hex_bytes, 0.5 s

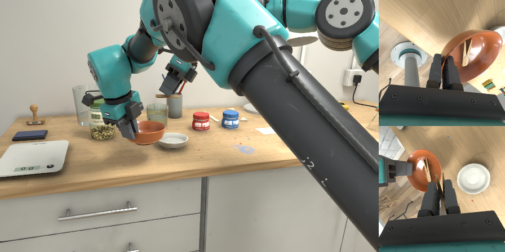R -61 189 888, -51 84 -18, 19 31 93, 13. L -151 275 755, 18 95 25, 52 -31 80, 7. Camera 383, 1 32 95, 100 -2 0

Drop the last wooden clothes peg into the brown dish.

7B7609C4D9747CC8E9FFF800800800800800800FE8
